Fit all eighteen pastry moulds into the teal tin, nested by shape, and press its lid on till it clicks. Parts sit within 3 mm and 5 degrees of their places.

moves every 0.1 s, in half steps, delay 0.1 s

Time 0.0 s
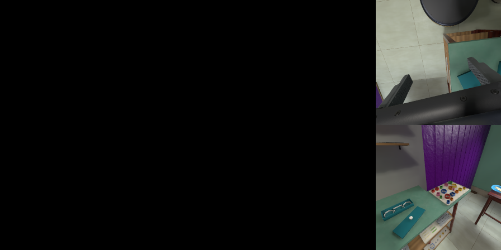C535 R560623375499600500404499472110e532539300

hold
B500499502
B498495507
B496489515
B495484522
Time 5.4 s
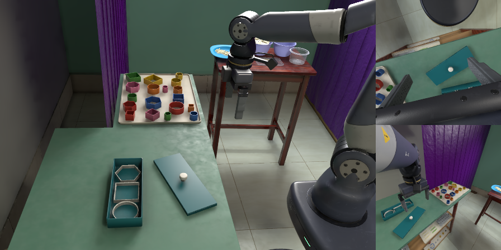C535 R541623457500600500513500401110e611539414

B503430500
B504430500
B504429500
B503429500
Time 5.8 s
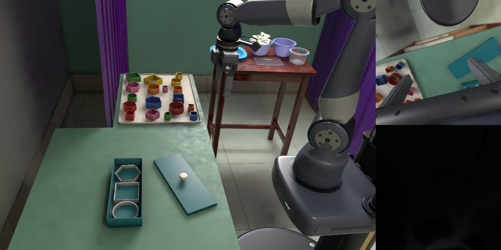C535 R535623488500600499513499401110e605539445

B503429500
B504430500
B504431500
B503435500
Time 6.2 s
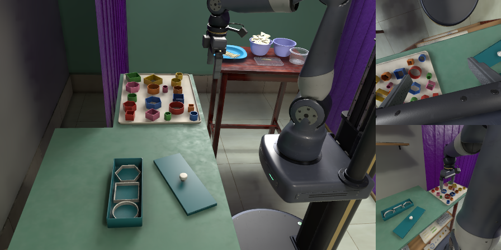C535 R529623519500600499513499401110e600539476

B503436501
B503441501
B503444500
B502450500
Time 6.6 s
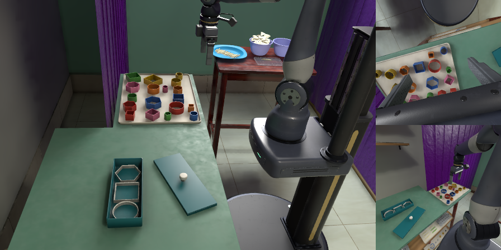C535 R524623546500600499513499401110e595539503

B502455500
B502460500
B502466500
B501471500
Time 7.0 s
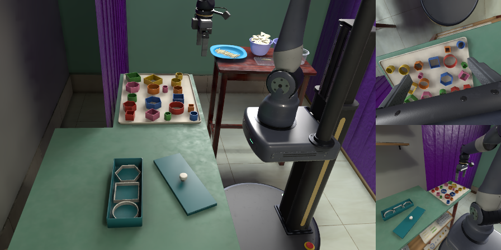C535 R521623565500600499513499401110e591539524

B501477500
B501483500
B501490500
hold
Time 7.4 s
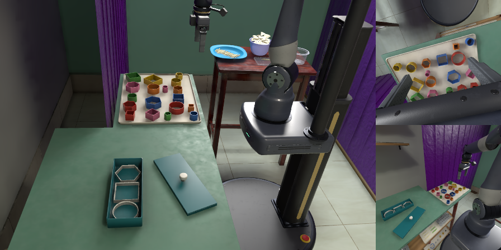C535 R519623574500600499513499401110e589539534

hold
hold
hold
R500502500
R500510496
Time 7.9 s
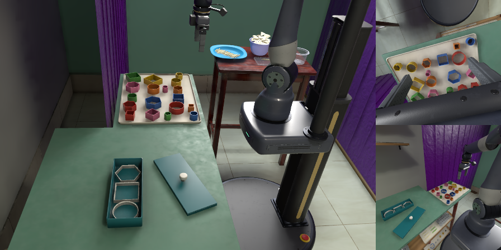C535 R519623574500600499513499401110e589539535

R497522492500500500460
R493542485500502500460
R490562477500504500460
R488578471500504502460
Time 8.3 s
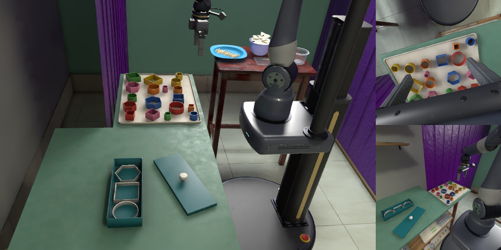C535 R518628572500600500512500401101e587539535

R487586467500506502460
R487588465500506502460
R485588465500506502466
R485586465500506502500
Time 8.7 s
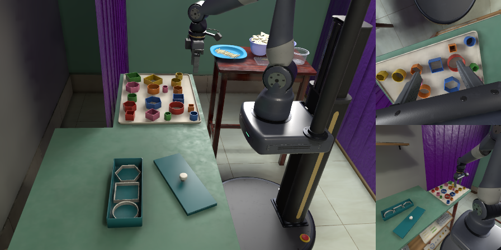C535 R515647565499600500508500400065e580540538

R485586465500506502500
R487574469
R490560473498504500500
R492540481498504502500
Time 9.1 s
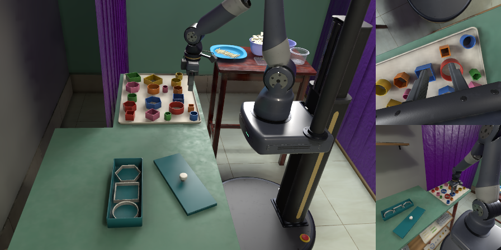C535 R512665558499600500504500400040e567544540

R497522490500502502500
R500510496
hold
hold
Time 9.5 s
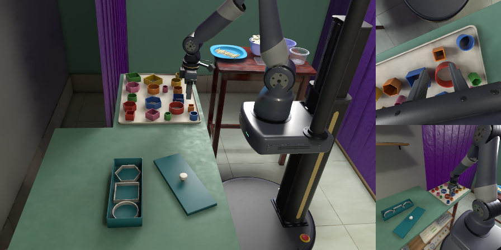C535 R511672555498600500502500400040e561546541

R502498500
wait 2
R508506497
R515516493500502500500
R517532493
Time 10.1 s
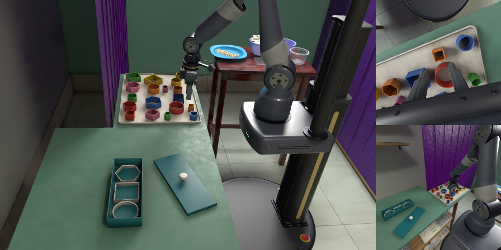C535 R512672555498600500502500400040e561546541

R516546495500502498500
R510548497500504498500
R504540500
R502528500500502498500
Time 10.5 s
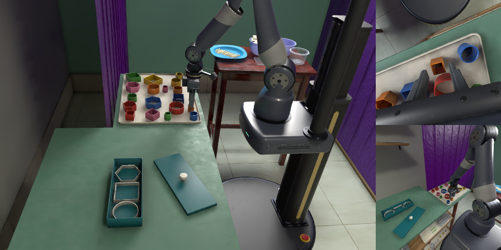C535 R515681553499600500500500400040e555549542

R502516500
hold
hold
R500500500500500500476
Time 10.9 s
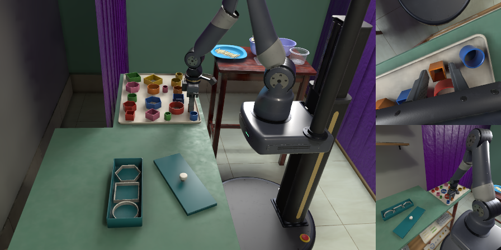C535 R515685553500600500499500400040e551551543

hold
hold
hold
hold
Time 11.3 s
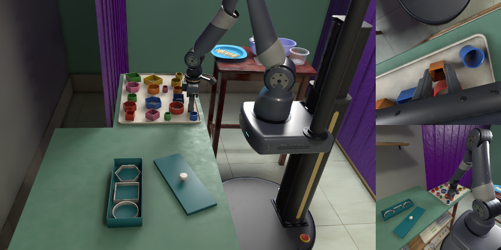C535 R515685553500600500499500400025e551551543

hold
R502496502
R502486502
R500474500
R498456494
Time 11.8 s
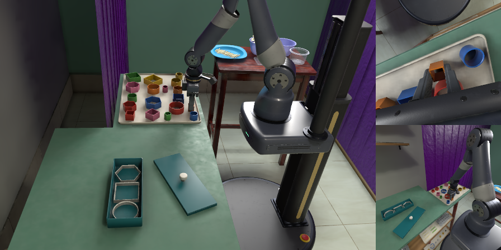C535 R515684553500600500499500400025e552551543

R495442484
R482446457
R470460430
R463476415
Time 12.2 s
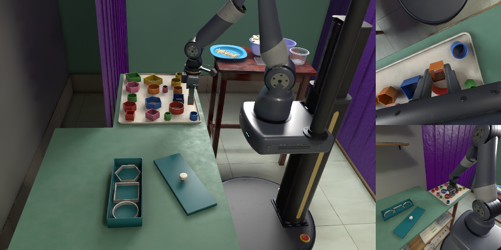C535 R513673549500600500499500400025e560546539

R461488409498498500500
R460496405498496500500
R460498403
R460500405498498500500
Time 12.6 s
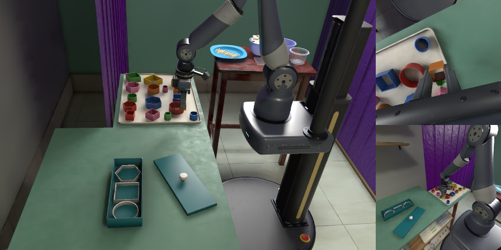C535 R505670529500600501501501400025e558547530

R460502407498496502500
R460502407
R460500405498496500500
R460500405
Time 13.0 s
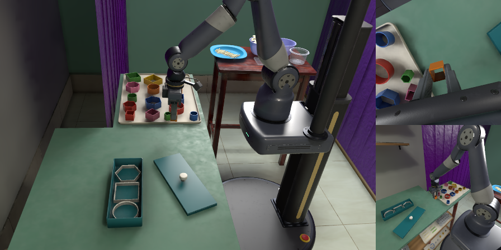C535 R496670508500600501503501400025e553550521

R460500407498496500500
R460500405
R460500407500496500500
R460500407500496502500
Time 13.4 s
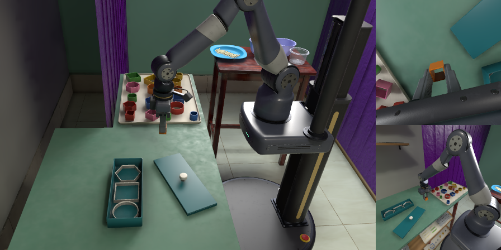C535 R487670486501600500505500400025e546556511

R462500407498496502500
R462500407498496500500
R460500407498496500500
R460500407
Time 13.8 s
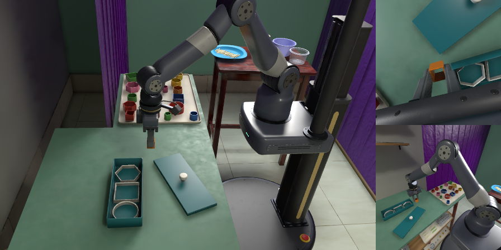C535 R479670465500600500509500400025e540565500

R461500409500496500500
R460500407
R463502411498498502500
R467502420498498502500
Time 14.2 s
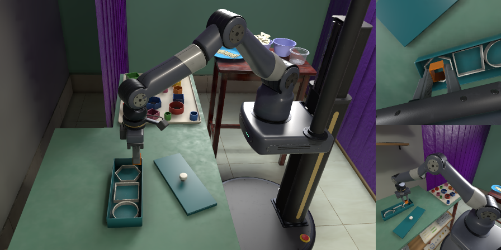C535 R470670444501600501511501401025e533579488

R473504436
R480504455
R488502473
hold
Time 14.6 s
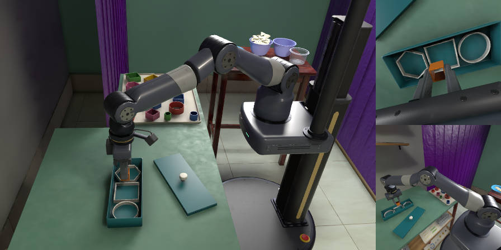C535 R464671429500600501512501401025e529595480

R500498498
hold
R502498502
hold
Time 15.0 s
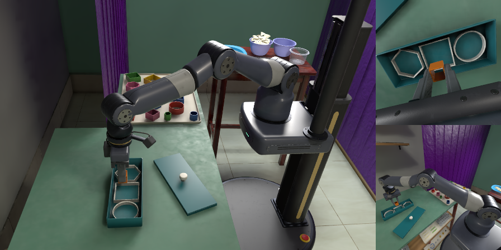C535 R463672427500600500512500401025e528597479

R504502502
R506506502
R508508501
R508508501
R506508502
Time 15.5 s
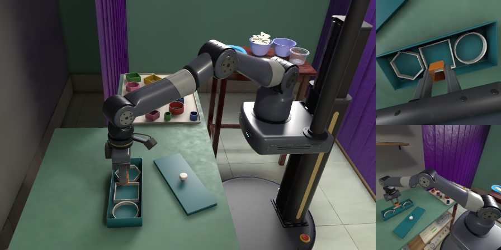C535 R464673427500600500512500401025e529597479

R506508502
R506508502
R506506502500502500500
R506508504
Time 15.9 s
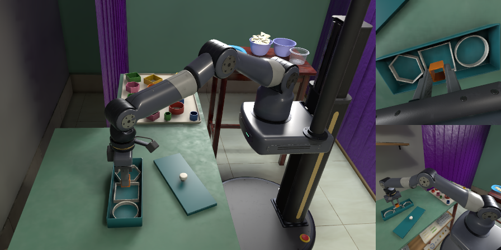C535 R465675427500600500512500401025e529596478

R504508502
R500508502
R500510502
R502508502
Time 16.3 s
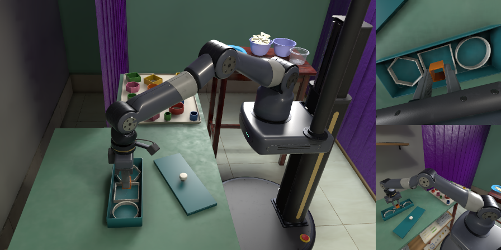C535 R466677427500600500511500401025e529597478

R502508502
R502508502
R500508504
R500508502
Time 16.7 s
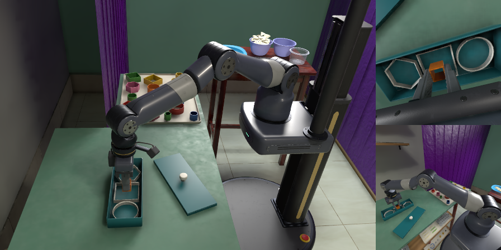C535 R466680427500600500511500401025e529598478

R502508502
R502508502
R502508502
R502510502
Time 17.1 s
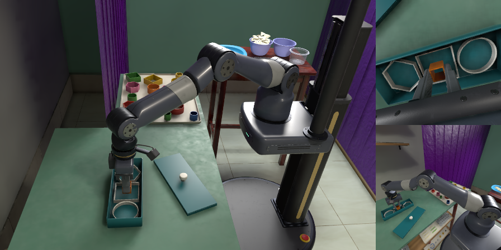C535 R466682427500600500511500401025e528599478

R502510502
R500508502
R500506502
R502504502
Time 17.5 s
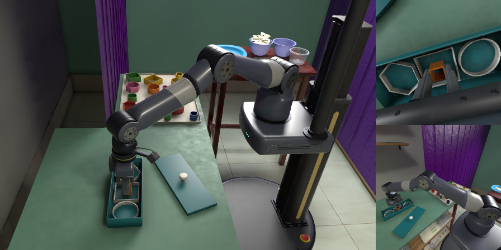C535 R466685427500600500511500401025e528600477

R502500502
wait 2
R502500502500500500510
R502500502500500500508
hold
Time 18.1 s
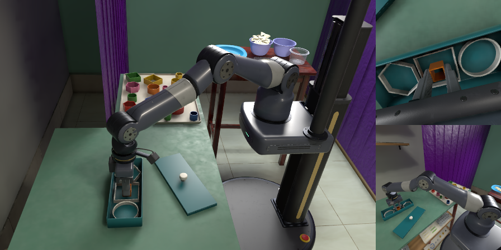C535 R466685427500600500511500401027e528600477

hold
R500492502
R500480502
R501466508
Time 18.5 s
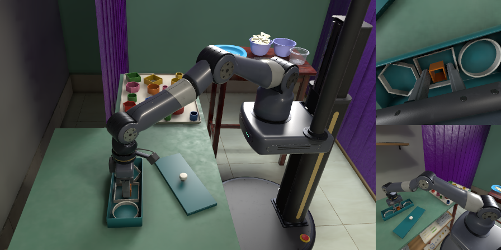C535 R466685427500600500511500401033e528600477

R501456518
R501458540500500500515
R500470570
R500480594500502502500
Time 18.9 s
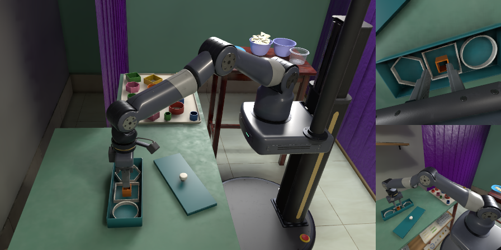C535 R465677431500600500511500401036e529593480

R498488604
R499492606500502500500
R497494609500504500500
R495496609500504502500
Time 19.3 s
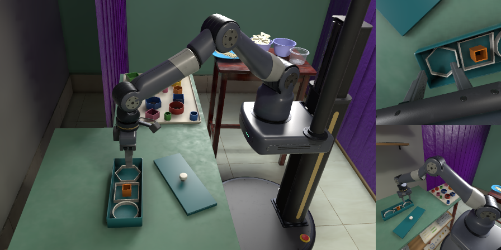C535 R465675453499600500510500400048e530580492

R495498609500504502500
R495498609500504502500
R495496607500504502500
R493496607500504502500
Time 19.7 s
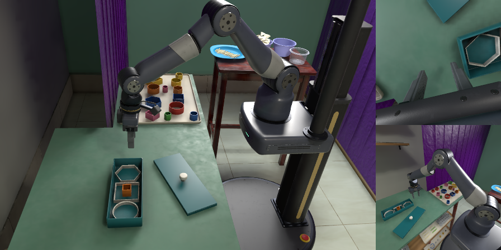C535 R463675476498600500507500400048e530572504

R491498609500506502500
R489500607
R486498605502504502500
R482498606502504502500
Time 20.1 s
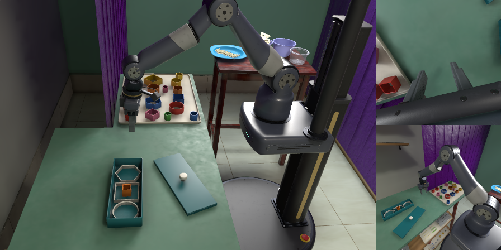C535 R460674500497600499503499400048e530568516

R480500606500504502500
R480504600500504502500
R479510584
R481516564
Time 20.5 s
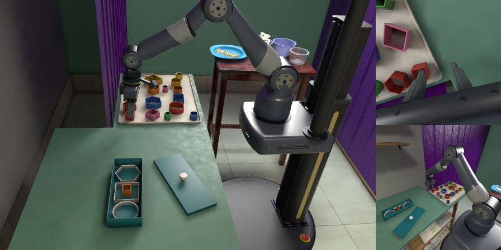C535 R456675520496600499501499400048e528569527

R487518539500502500500
R493512519
R498504506
hold
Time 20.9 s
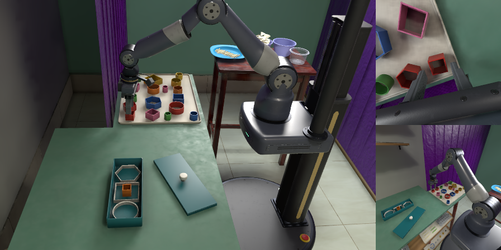C535 R452679532496600499499499400048e524573532

hold
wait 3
R504496500
hold
hold
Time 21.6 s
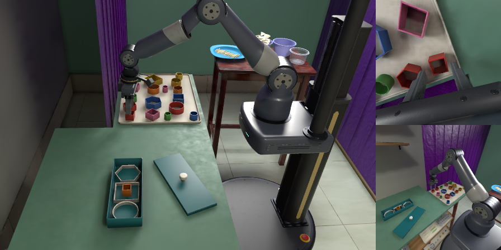C535 R452678532495600500499500400048e524573532

hold
R502508500
R504516500500502502500
R504522500
R502524500500502500500
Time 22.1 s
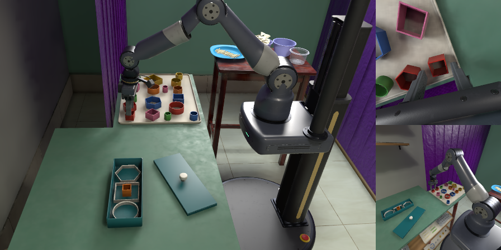C535 R452680532495600500498500400048e524573532

R502522502
R502512502
hold
R502500500
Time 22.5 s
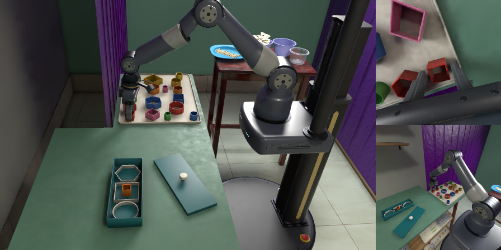C535 R452685532495600500498500400048e522575532

hold
R500498500500502500476
hold
hold
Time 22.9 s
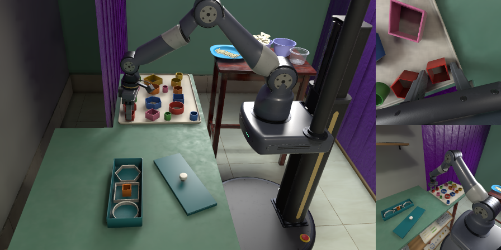C535 R452685532495600500497500400041e522576532

hold
hold
hold
R502492502
R502478502
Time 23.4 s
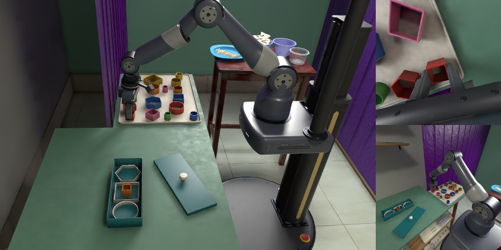C535 R452685532495600500497500400033e522576532

R504458498
R505436492
R512436471500498500500
R523452440
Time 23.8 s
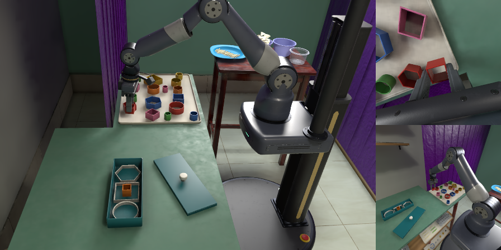C535 R453674531495600500497500400033e526571531

R527472414500498500500
R526486400500498500500
R524496396500496500500
R520500394500496500500
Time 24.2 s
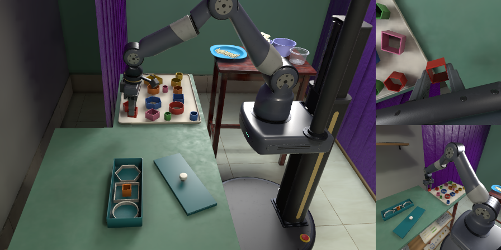C535 R458669511495600500499500400033e531566523

R516500394498496500500
R513498393498496500500
R513498393500494500500
R512498397500494500500
